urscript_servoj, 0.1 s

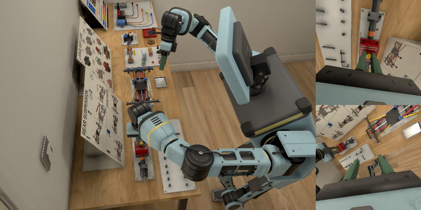R joints 144 62 -74 110 -68 102 -107, 452 -283 305, 19 21 -96, -28 -92 -26, 56. L joints 129 6 -94 67 -82 90 147, 584 6 104, 0 0 -100, 100 -6 0, 14. Torso joints 343. Base. Camera 603 755 1147, -8 -68 -73, -99 12 0
servoj([2.5116, 1.0741, -1.2955, 1.9146, -1.1863, 1.7809, -1.8642]) # right
rq_move(125) # right
servoj([2.2512, 0.1079, -1.6466, 1.1657, -1.4265, 1.5667, 2.5583]) # left
rq_move(221) # left
set_torso([0.343])
set_base([0.000, 0.000, 0.0000])

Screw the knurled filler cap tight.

servoj([2.2391, 0.1085, -1.6261, 1.1658, -1.4457, 1.5797, 2.0892]) # left
rq_move(254) # left
